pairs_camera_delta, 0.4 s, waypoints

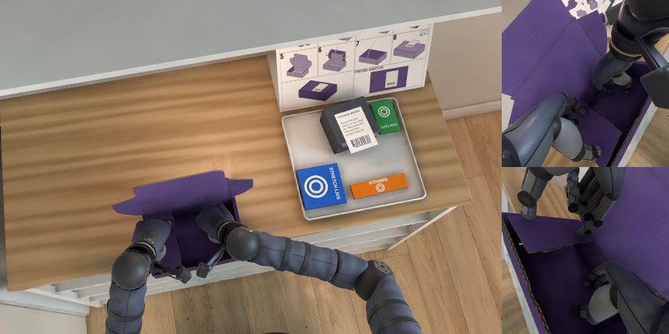R -101 164 1314, -1 32 95, -67 -71 23, 21, tips 15 22 125, 15 72 126, 7 44 74, -10 40 66, -21 39 60. L -209 186 1224, -5 38 92, -21 90 -38, 47, tips 16 -5 125, 15 -89 125, 6 -44 75, -10 -40 66, -22 -39 59. Base. Camera 2115, 1 -32 -95

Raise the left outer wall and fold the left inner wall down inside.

R: position x=+1 y=+6 z=+14 rotation rx=-0.2 ry=+0.4 rz=+0.0 grip=-15 thumb thumb_x=+6 thumb_y=+4 thumb_z=+0 index index_x=+0 index_y=-4 index_z=+0 middle middle_x=+0 middle_y=+0 middle_z=+0 little little_x=+0 little_y=+0 little_z=+0 | L: position x=-10 y=+0 z=+5 rotation rx=+0.1 ry=+4.7 rz=+17.1 grip=-1 thumb thumb_x=+0 thumb_y=+0 thumb_z=+0 index index_x=+0 index_y=+2 index_z=+0 middle middle_x=+0 middle_y=+0 middle_z=+0 ring ring_x=+0 ring_y=+0 ring_z=+0 little little_x=+0 little_y=+0 little_z=+0 | base forward=+0 left=+0 turn_left=+0.0
